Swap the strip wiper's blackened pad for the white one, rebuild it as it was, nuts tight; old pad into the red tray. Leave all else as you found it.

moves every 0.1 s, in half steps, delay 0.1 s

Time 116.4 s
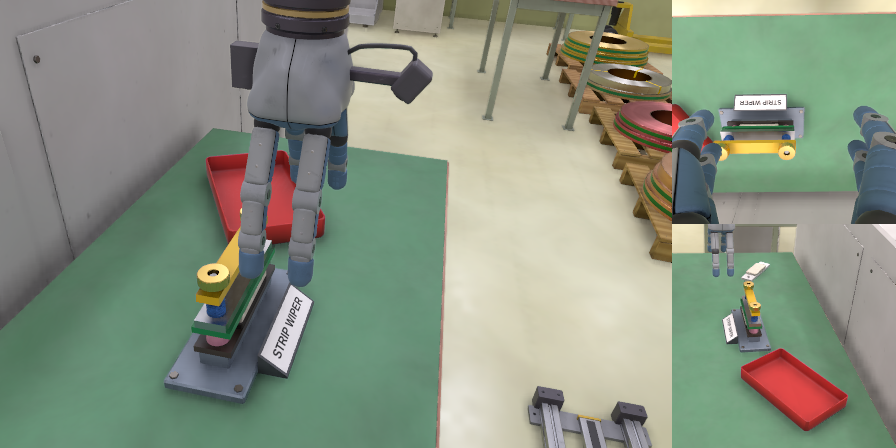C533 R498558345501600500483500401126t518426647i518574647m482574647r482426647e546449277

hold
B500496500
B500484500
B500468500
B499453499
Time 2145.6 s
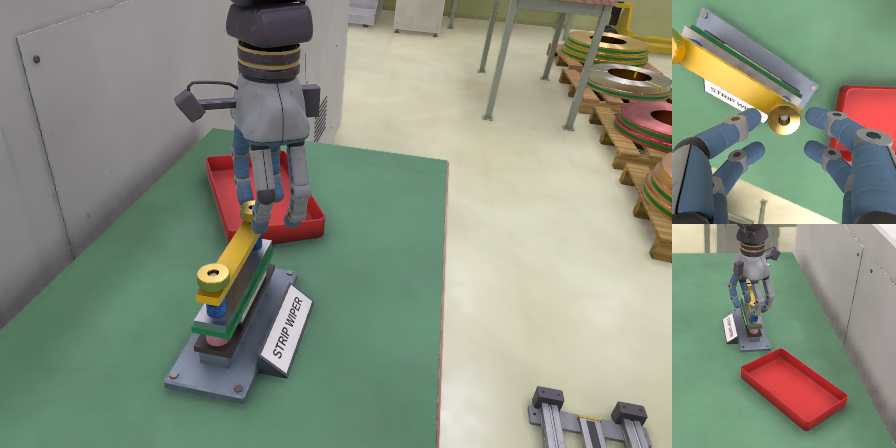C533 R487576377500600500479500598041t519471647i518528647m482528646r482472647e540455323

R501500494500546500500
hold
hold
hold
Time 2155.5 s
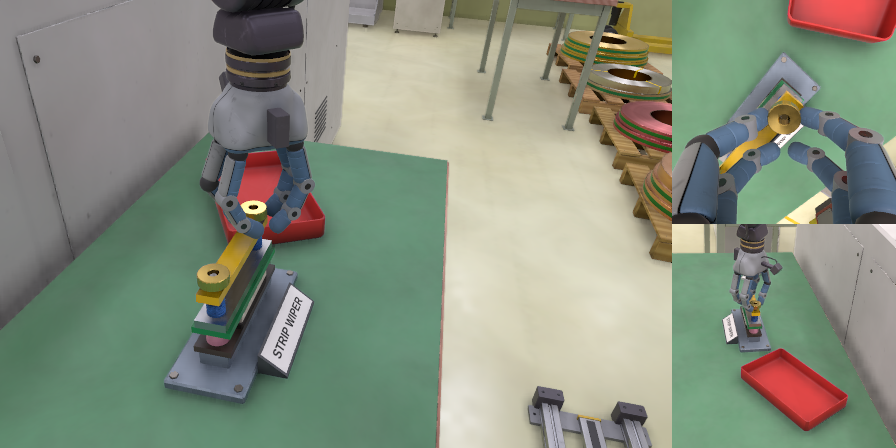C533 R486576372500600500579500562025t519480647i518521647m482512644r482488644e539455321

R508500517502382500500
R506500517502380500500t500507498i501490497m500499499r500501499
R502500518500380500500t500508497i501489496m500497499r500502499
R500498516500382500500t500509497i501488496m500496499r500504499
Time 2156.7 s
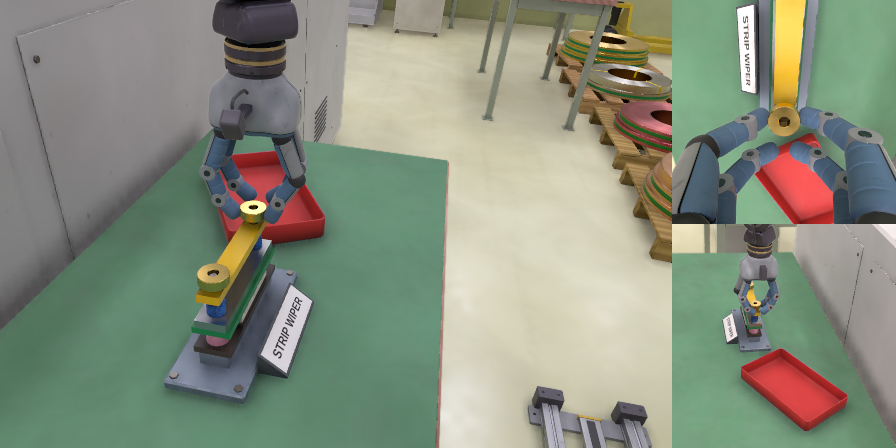C533 R483576380500600500401500490025t518480647i518521647m482513645r482486645e537458326

R481500494502380500500i502491497m500498499
R483500492500380502500i502491497
R484500488500382502500t500508497i502491497r500501499
R490500483502382500500i502492498
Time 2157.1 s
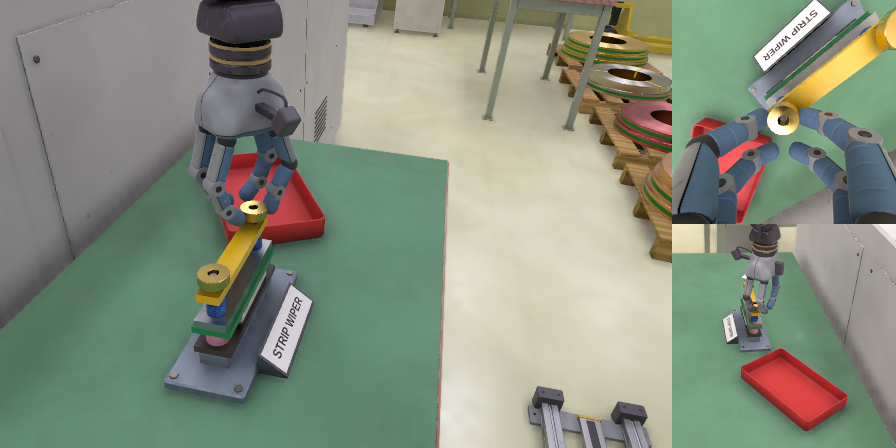C533 R480576379500600500433500426025t518480647i518521646m482512644r482487645e536458326

R490498483502382502500t500507497i502493498r500499500
R494500483500382500500t499509497i502492498m500499500r500501500
R500500482500382500500t499510497i502489497m500497499r500503499
R502500482502392500500t499513496i502487496m500494498r500506498
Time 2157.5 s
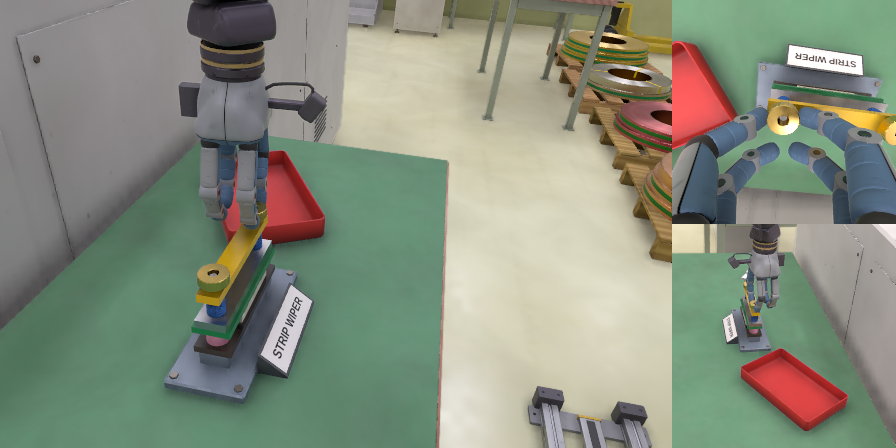C533 R479576375500600500518500402024t519480647i518520646m482511644r482488644e535458323

R504500485500414502500t499512496i502487495m500495498
R501500492500446500500t499511496i502488496m500498499r500502499
R502500496500474500500t499509497i502490497m500502501r500498501
Rt499508498i503493498m500505502r500495502
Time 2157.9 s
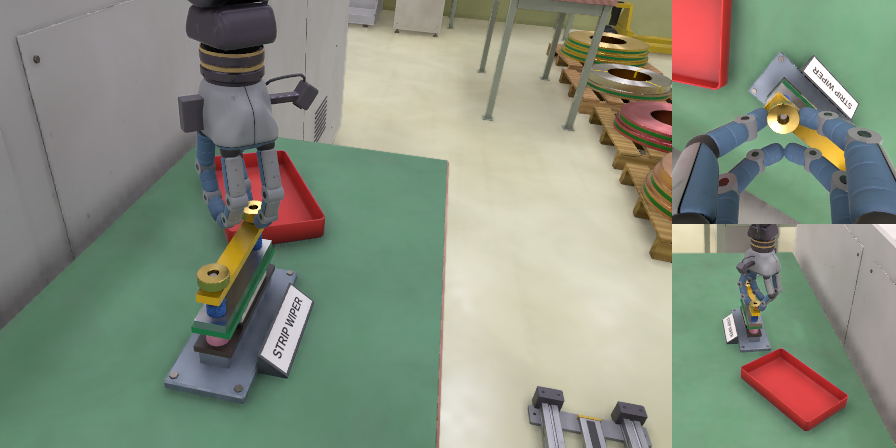C533 R480576373500600500558500418024t519480647i518520646m482508643r482492643e536457322

Rt499507498i503493498m500505502r500495502
Rt500507498i503494498m500504501r500495501
R500500500500504500500t500503499i501497499m500501500r500499500
R498500500500510500500t501500500i500499500m500497499r500503499
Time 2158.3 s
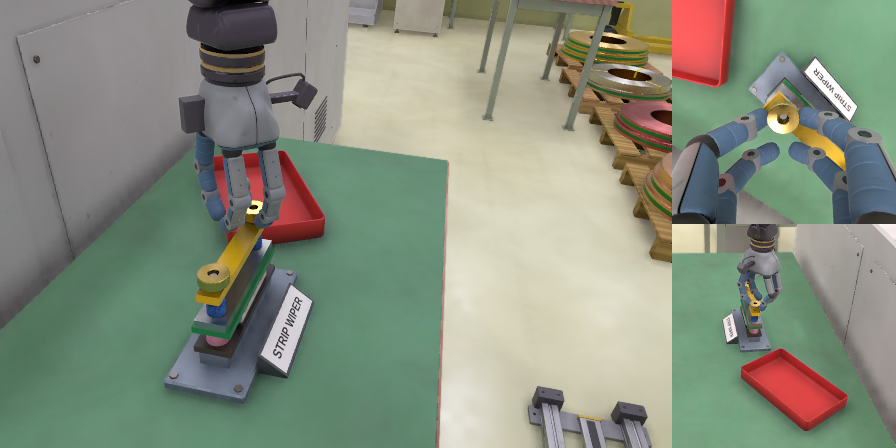C533 R480576373500600500557500418025t519479647i518520646m482512644r482487644e536457322

R498500500500520500500t500499500i500501500m500498499r500503499
R496500504500534500500r500502499
R497500508498560500500t500499500i500501500m500501500r500499500
R498500514498590500500i500501500m500502500
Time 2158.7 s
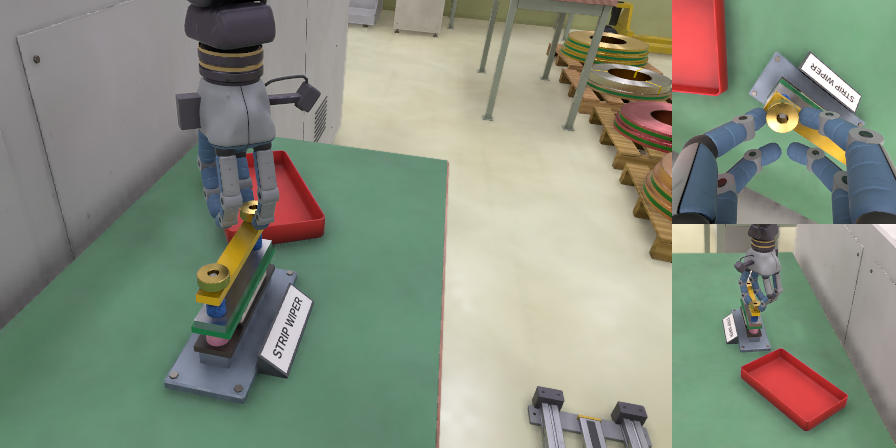C533 R479576374500600500542500409028t519478647i518522647m482510643r482489643e536457322

R500500516498610500500t500496500i500505500m500506501r500494501
R500500518500618500500t500493499i500508500m500514502r500487502
R504500518500618498500t500494499i500506500m500514502r500486502
R508500517498618498500t500498499i500503500m500511502r500489502
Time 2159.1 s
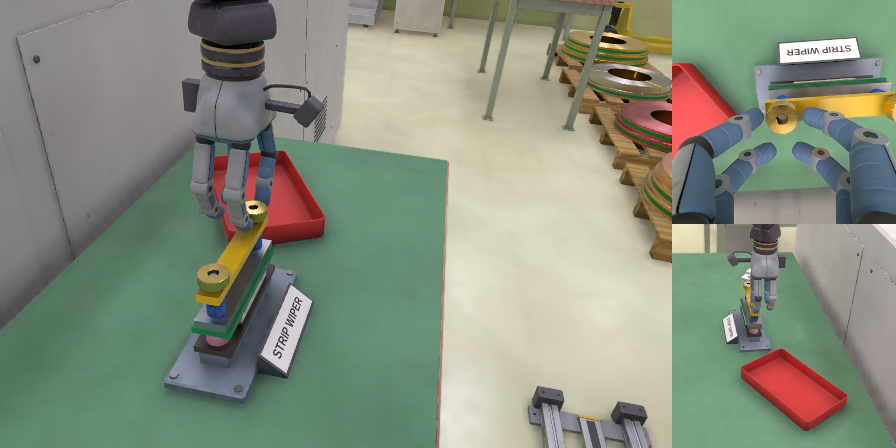C533 R479576378500600500458500409041t519471647i518528647m482521645r482479645e535458325

R512502513498618500500m500507502r500493502
R515500510500620500500m500504501
R517500508500620500500
R517500506500618500500r500499500
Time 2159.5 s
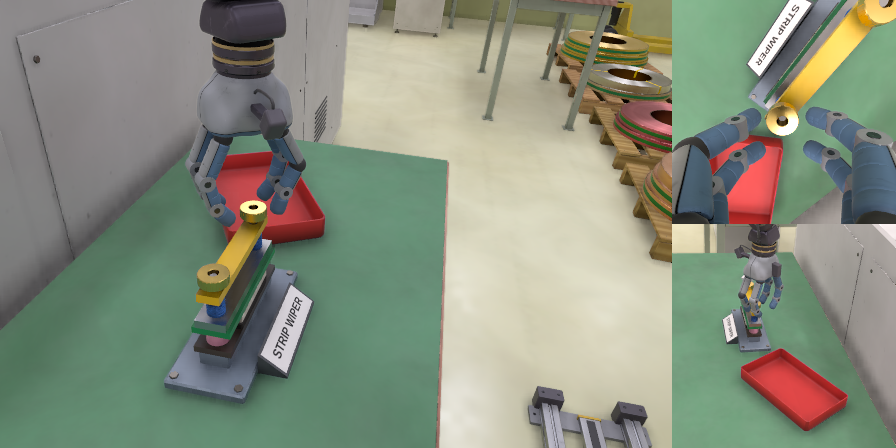C533 R482576380500600500405500470041t519472646i518528647m482528647r482473647e537458326

R518500500498618500500
R518500496498618500500
R517500494498620500500
R515500490500620498500
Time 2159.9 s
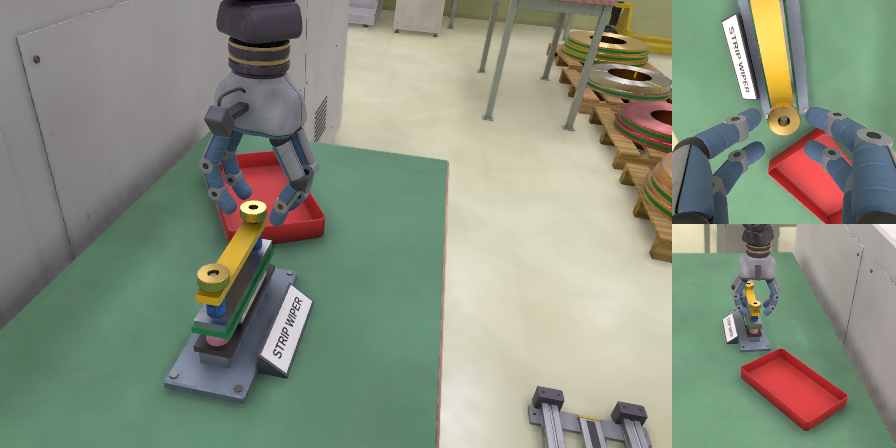C533 R485576380500600500409500541041t519472646i518528647m482528647r482472647e538457325

R513500488500618498500
R508500485500618500500
R507502487498594500500
R503500492498550500500
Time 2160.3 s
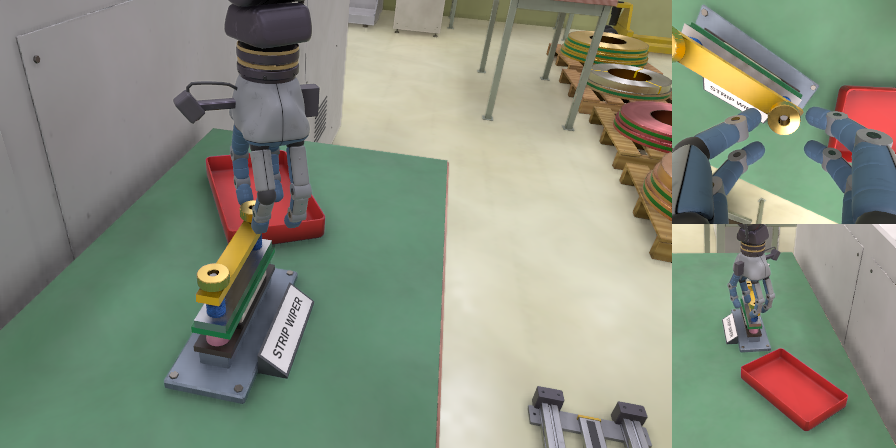C533 R488576377500600500474500596041t519472646i518528647m482528647r482472647e540455323

hold
hold
hold
Rt500503500i500496500m500497500r500504500
Rt500506500i500493500m500495500r500505500
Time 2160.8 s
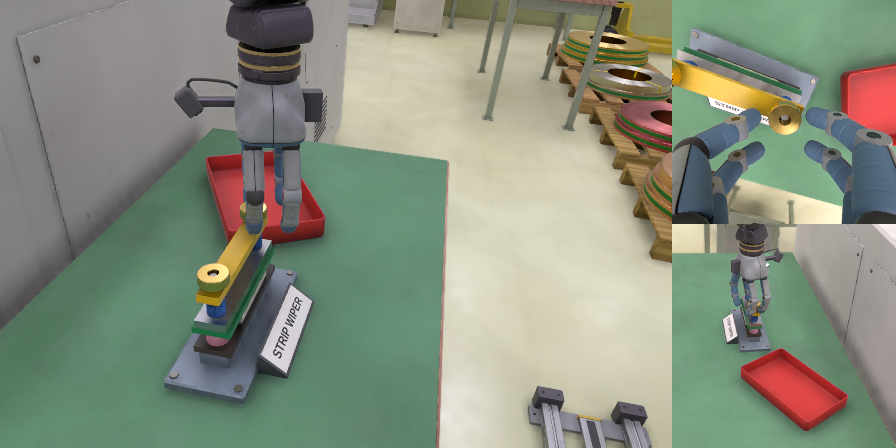C533 R488576377500600500480500598041t519472646i518528647m482528647r482472647e540455323

Rt500509500i500495500r500505500
Rt500504500i500495500m500495500r500505500
Rt500504500i500495500m500495500r500505500
Rt500503500i500498500m500495500r500505500
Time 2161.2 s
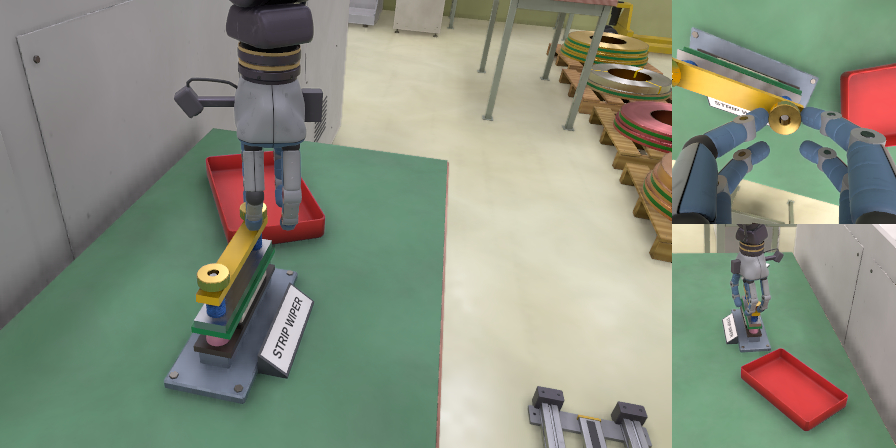C533 R488576377500600500480500598028t519479646i518523647m482522647r482479647e540455323

Rt500503499i500495498m500496499r500504499
Rt500507498i500489496m500492497r500509497
Rt500511496i500482493m500487494r500514494
Rm500488495
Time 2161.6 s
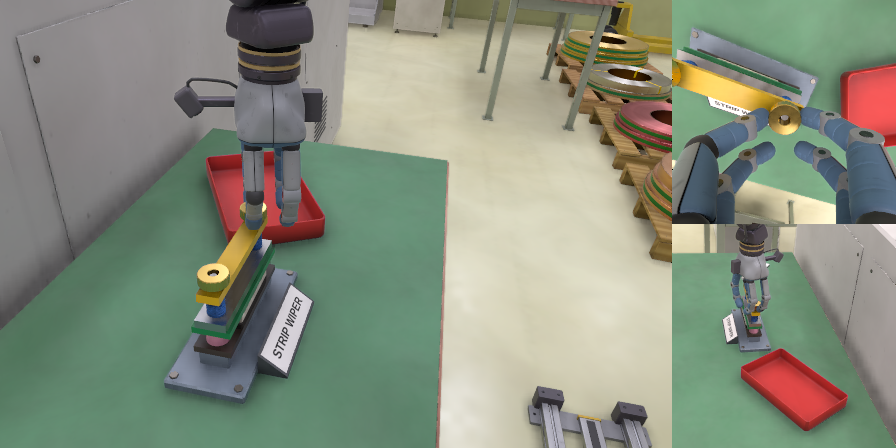C533 R488576377500600500480500598025t519481646i518521646m482514644r482487644e540455323

R500500502500496500500t500512496i500481494m500490497r500509497
R498500502500486500500m500495499
R498498504502468500500i500482494m500497500
R497498506502450500500t499511496i500484495m500499500r500501500
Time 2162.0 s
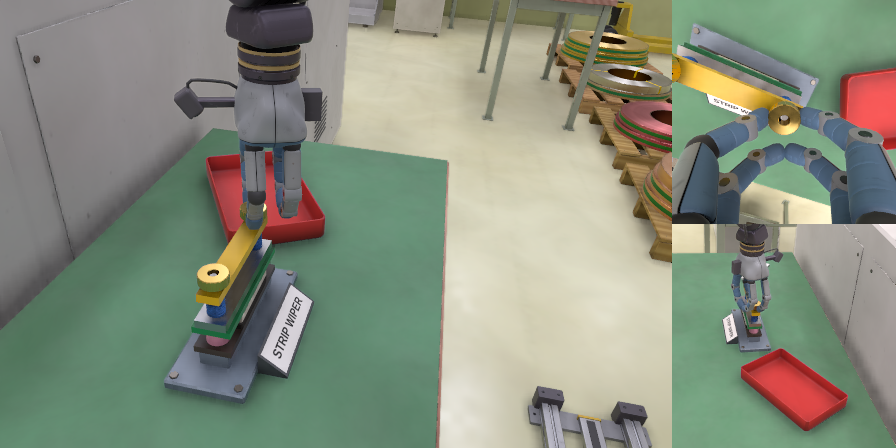C533 R488576377500600500470500595024t519481646i518521647m482507642r482494642e540456323

R495500511500428500500t499509497i500486496m500501501r500499501
R493500513500408500500t499508497i500488496m500503501r500497501
R491500513500396502500t499506498i500491497m500505501r500495501
R485500510500392502500t499505499i500492498m500506502r500494502
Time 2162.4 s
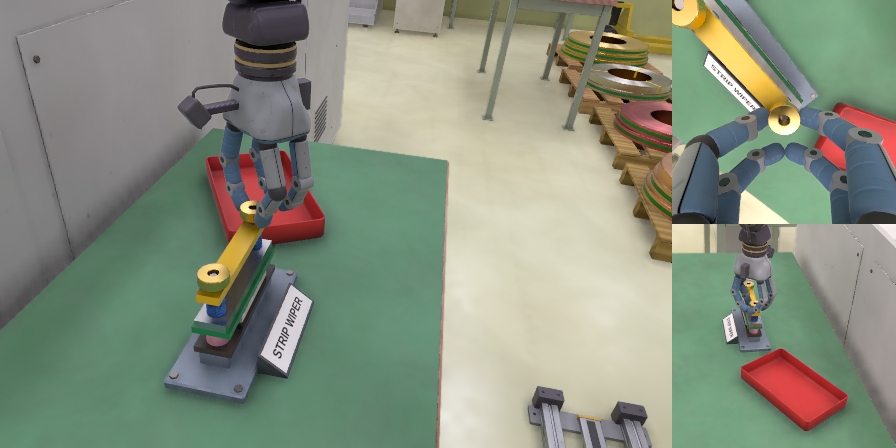C533 R486576379500600500422500563024t519481646i518521647m482509643r482491643e539457325

R485500508502392500500i500493498
R485500506502392500500t499508497i500490497m500499500r500501500
R484500500502392500500t500510497i500489497r500503499
R484500500500392500500t500509497i500490497r500503499
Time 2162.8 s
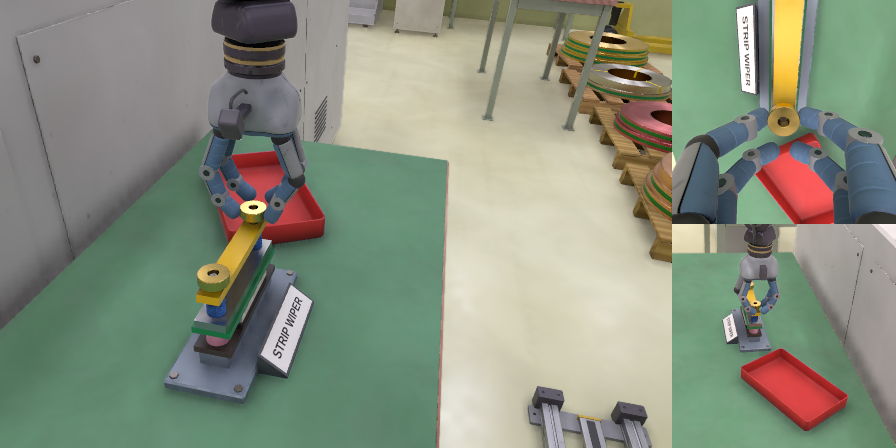C533 R483576380500600500400500492024t519480647i518520646m482512644r482489644e537458326

R484498498500392502500m500499499r500501499
R483500494500392502500t499506498i500493498m500502501r500498501
R485498492502392502500m500503501r500497501
R486500487502392500500
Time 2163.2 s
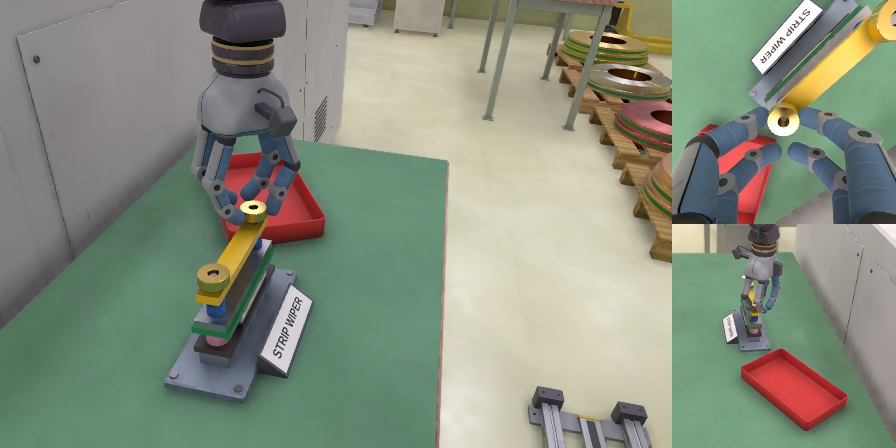C533 R480576379500600500433500426025t519480647i518521647m482512644r482489644e536458325

R492500485502392500500i501493498r500499500
R492500485502392502500t499508497i501492498m500499499r500501499
R498500482500392500500t499510497i501490498m500497499r500503499
R500500482500392500500t499511496i501489496m500496498r500504498
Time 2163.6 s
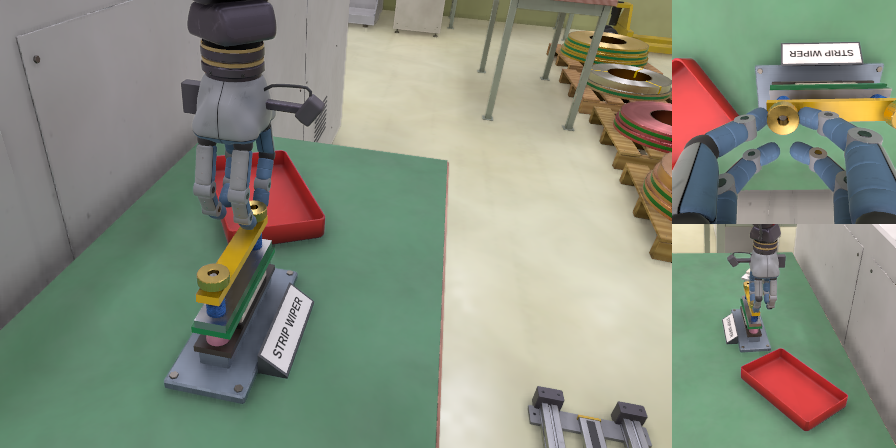C533 R479576376500600500501500400025t519479647i518520647m482512644r482489644e535458324

R500500484500402500500t499512496i501488497m500496499r500504499
R503500488500418502500t500511496i501489496m500498499r500502499
R501500492500446500500t500510496i501490496r500500501
R501500494500474500500t500509497i501491497m500502501r500498501
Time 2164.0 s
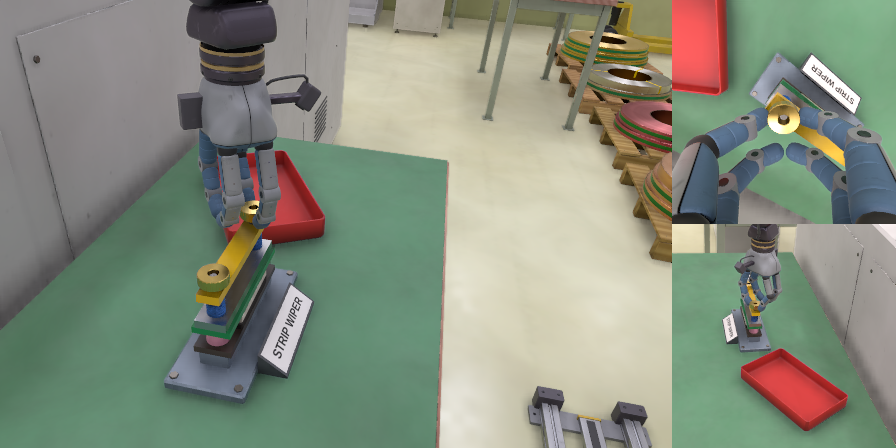C533 R479576373500600500555500417024t519480647i518520647m482509643r482492643e536457322

Rt499508497i501492497m500503501r500497501
Ri501492498
Ri501492498
R500500500500504500500t500504499i500496499m500500501r500501500
R500500500500510500500t501500500i500499500m500499500
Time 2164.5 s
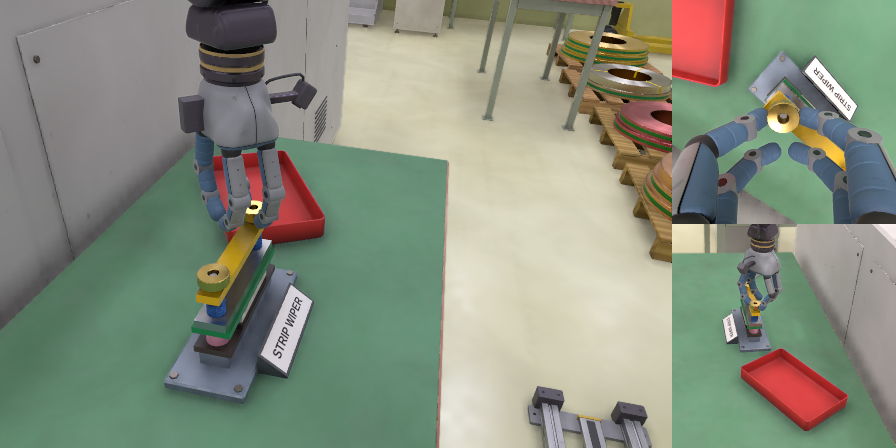C533 R479576373500600500558500419025t519480647i518520647m482512644r482489644e536457322

R500500502500520500500i500501500r500501500
R498500504500534500500t500499500m500500499r500499500
R497500508500560500500i500502500m500501500r500498500
R497500512498588500500t500499500m500502500
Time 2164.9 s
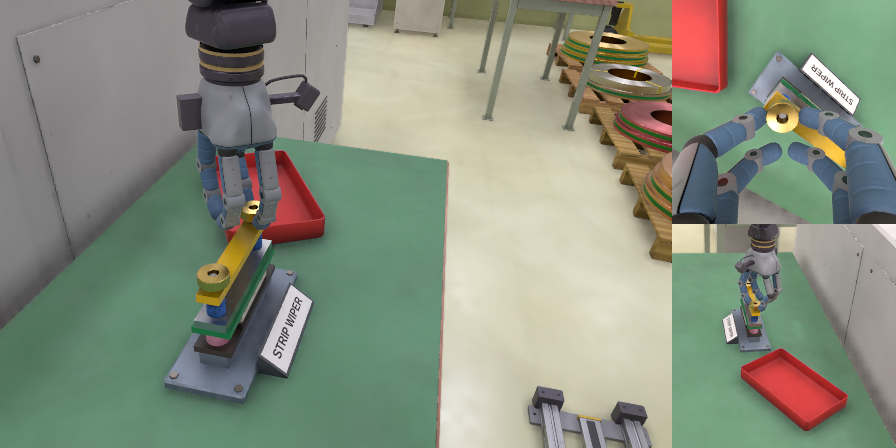C533 R479576374500600500542500409028t519478647i518522647m482511643r482490644e536457323

R498500516498606500500t500496500i500505500m500506501r500494501
R500500518498612500500t500493499i500507500m500513502r500487502
R504500518500612498500t499494499i500505500m500513502r500486502
R508500515500612498500t499498500m500511502r500489502
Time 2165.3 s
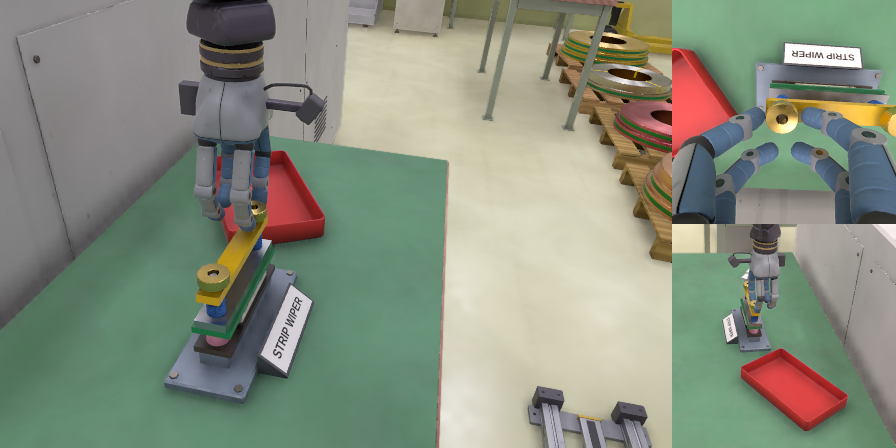C533 R479576377499600500471500404038t519472647i518527647m482519645r482482645e535458325

R510502513500612500500r500493501
R514500513500614500500t500501500
R515500508498614500500
R517500506498612500500m500501501
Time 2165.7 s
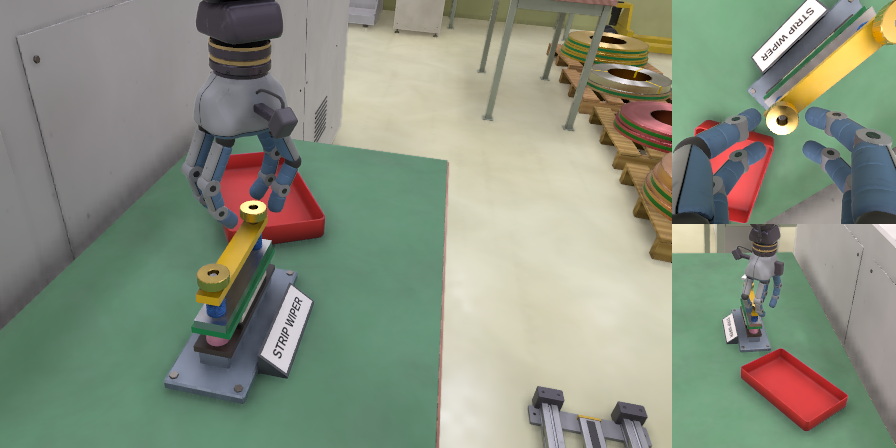C533 R481576380500600500412500453040t518472647i518528647m482527646r482473646e536458326

R516500502498612500500m500501500
R518500500500612500500m500501500
R516500496500612500500
R515500492500612500500
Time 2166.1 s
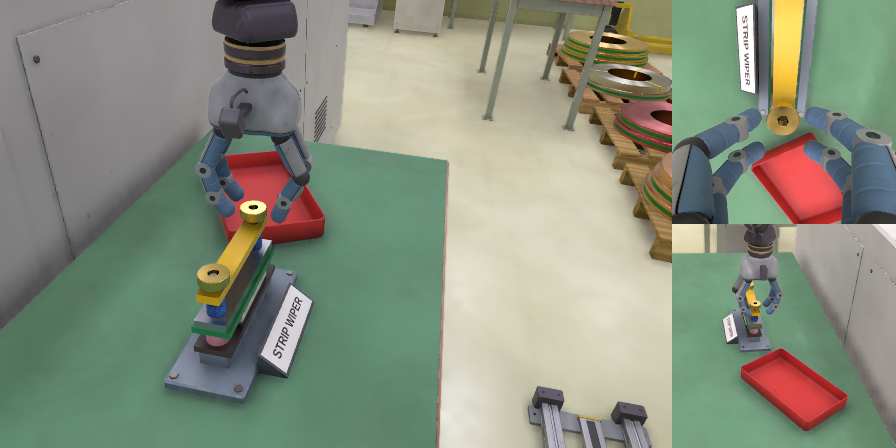C533 R485576380500600500404500530040t519472647i518528647m482528647r482472646e538457325

R513500488498614500500
R511500487498614500500
R508502485498614500500
R506500483498612498500
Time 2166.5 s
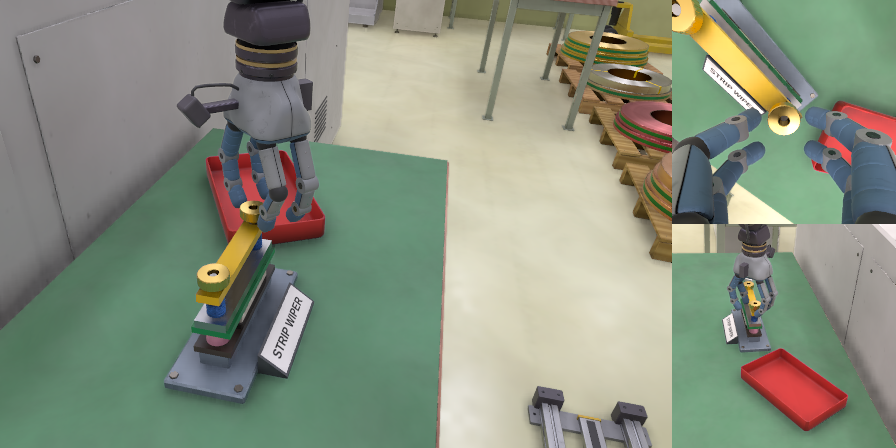C533 R487576378500600500454500589040t519472647i518528647m482528647r482472646e540456324

R502500484500612498500
R498500484500612500500
R496500484500614500500
R492500485498614500500
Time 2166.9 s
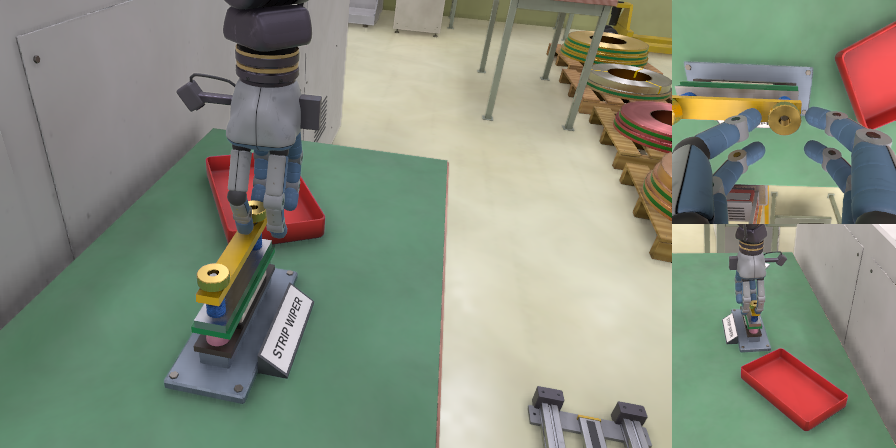C533 R487576374500600500531500595040t519472647i518528647m482528647r482472646e540455322

R488500485498612500500
R486500487498612500500
R485500492500612500500
R483502496500614500500
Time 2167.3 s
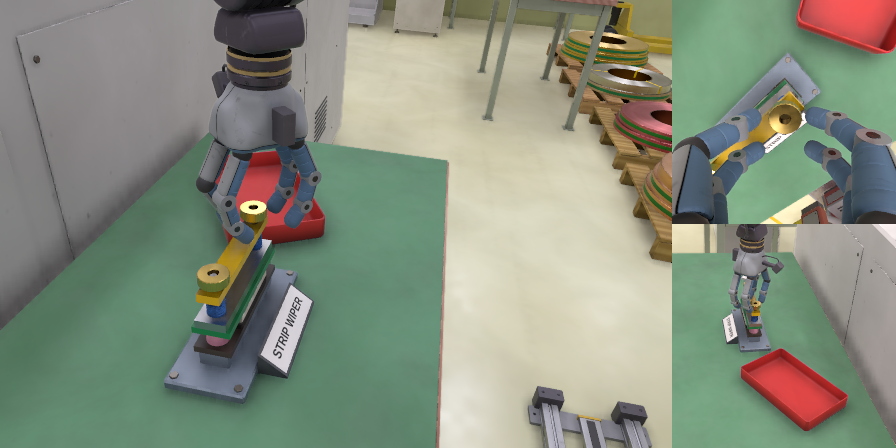C533 R485576372500600500589500545040t519472647i518528647m482528647r482472646e539455321

R484500498500614500500
R484500502498614500500
R486500502498588500500
R492500501498546500500
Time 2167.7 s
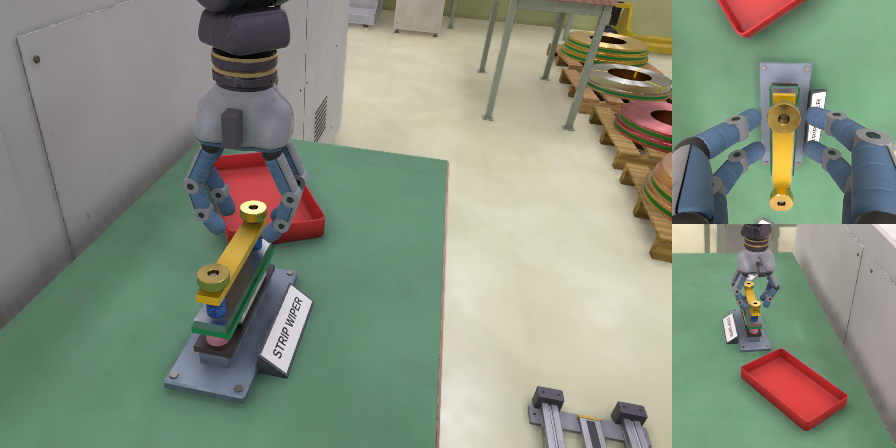C533 R482576372500600500595500469040t519472647i518528647m482528647r482472646e537456321

R498500500500514500500
hold
hold
hold
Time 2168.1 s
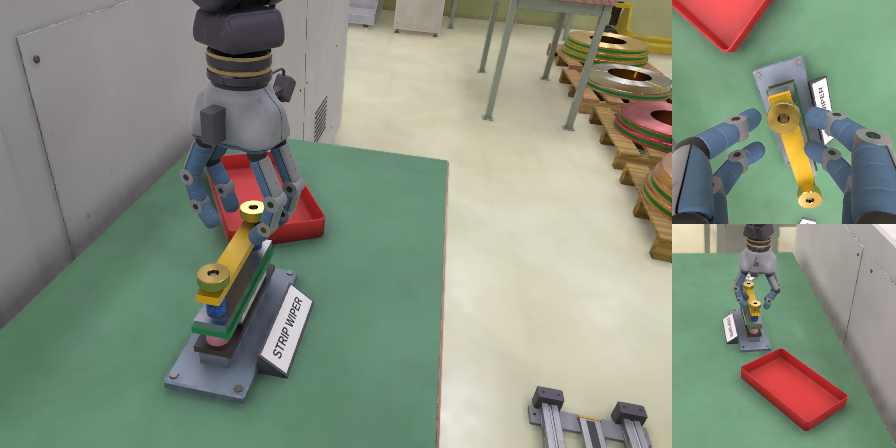C533 R481576372500600500591500458040t519472647i518528647m482528647r482472646e537456321

Rt500503500i500496500m500497500r500503500
Rt500507500i500494500m500493500r500505500
Rt500510500m500495500
Rt500505500i500494500m500495500r500504500
Rt500504500i500495500m500495500r500504500
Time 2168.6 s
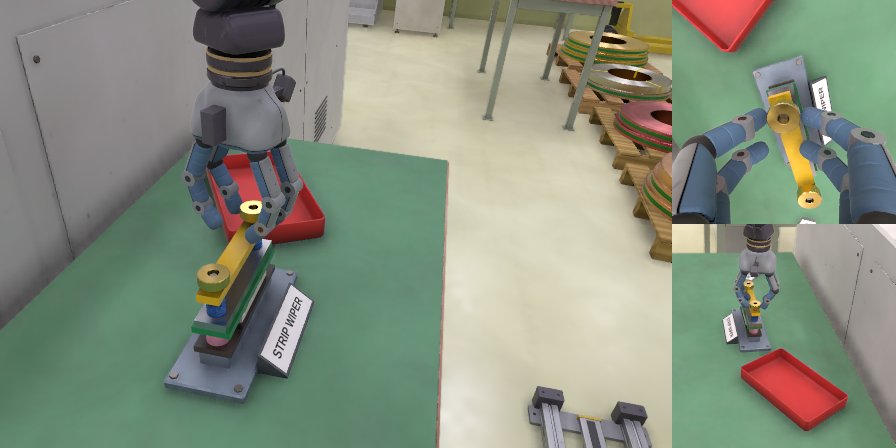C533 R481576372500600500591501458027t519479647i518522647m482523646r482477646e537456321

Rt500499500r500504500
Rt500503500i500497499m500498500r500502500
Rt500507498i500490497m500493498r500507498
Rt500512496i500485494m500488495r500512495
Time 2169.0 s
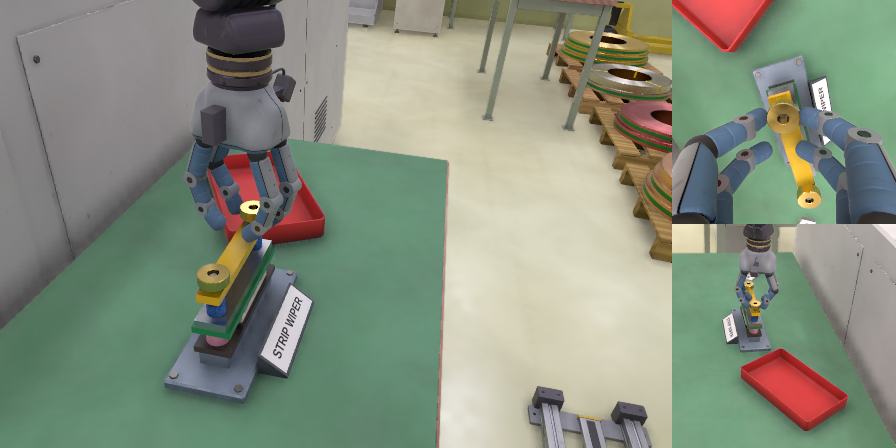C533 R481576372500600500591500458026t519479647i518521647m482519646r482480646e537456321

Rt500513495i500482493m500486494r500514495
R500500500500494500500t500514495i500481493m500489496r500511496
R502500500500486500500i500482494m500495499r500505499
R506498499500470500500t500512496i500483494m500499500r500501500
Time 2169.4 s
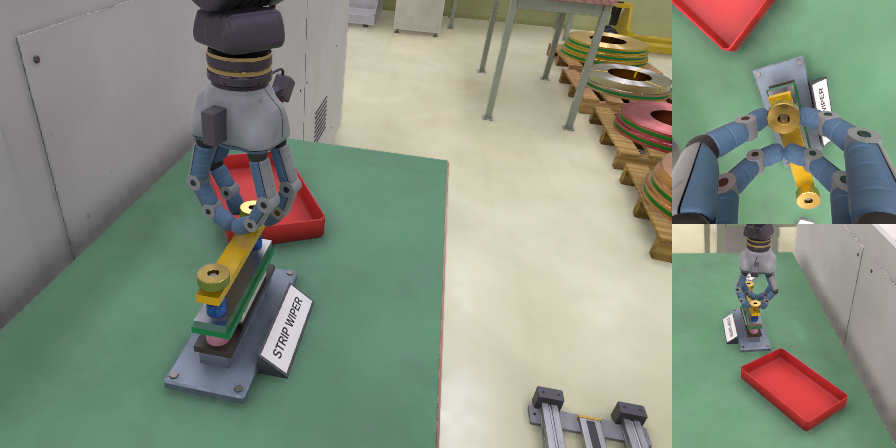C533 R481577372500600500592500460024t519481647i518520647m482506642r482493642e537456321

R508498497500450500500t500510497i500486496m500502501r500499501
R512500499502426500500t500509497i500488496m500504501r500496501
R514500500502404500500t499507498i500490497m500505502r500495502
R517500504502390500500t499506498i500491497m500506502r500494502
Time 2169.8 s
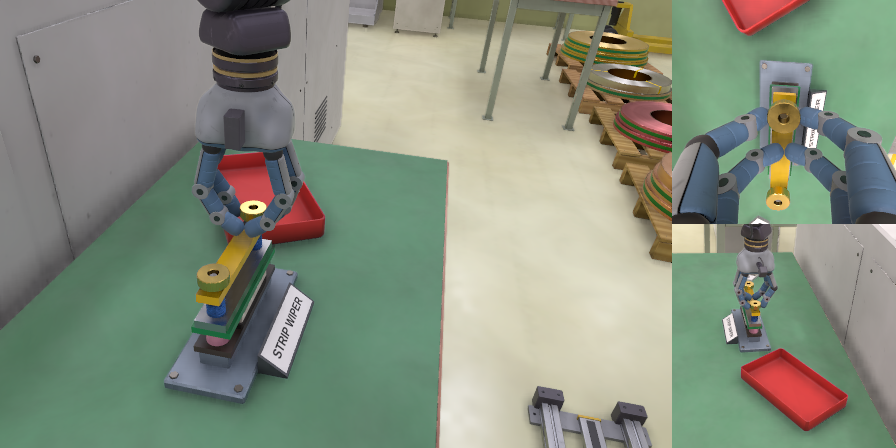C533 R484576371500600500600500509024t519480647i518521647m482509643r482490643e538455321

R517500506500386500500i500492498r500495502
R515498508500384500500i500491498r500498501
R514500513500384500500t499509497i500488496m500498499r500502499
R510500515502384500500t500510497i500486495m500495498r500505498
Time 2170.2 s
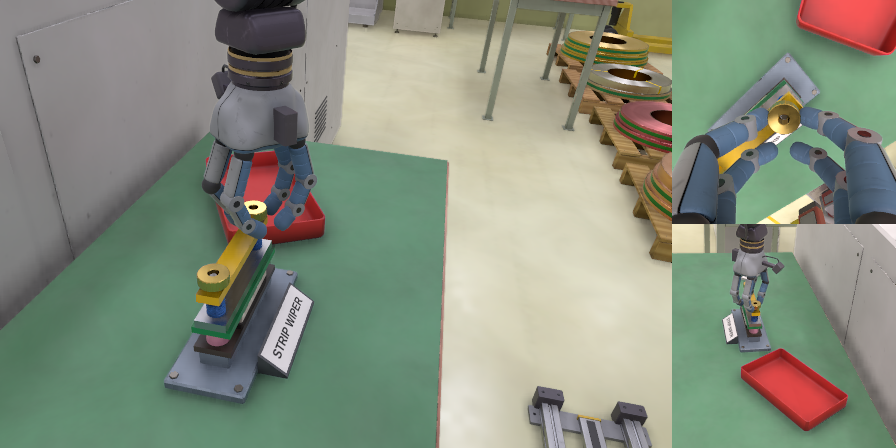C533 R487576373500600500563500577025t519480647i518521647m482513644r482486645e540455321

R506500515502384500500
R504498516500384500500
R500500518500386500500t499509497m500499500r500501500
R500500516500386500500t499508497i501488496m500502501r500498500
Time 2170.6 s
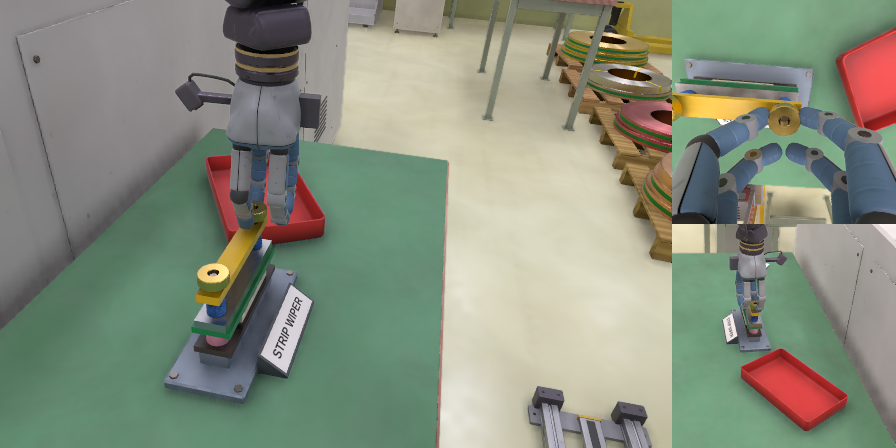C533 R487576376500600500488500599024t520481647i518521647m482509643r482490643e540455323

R496500517502384502500t499507498i501490497m500504502r500497501
R489500513500384500500t499506498i501491498m500504502r500496502
R489500513502384500500i501492498m500503501
R487500510500384500500t499505498i501492498m500503501r500497501
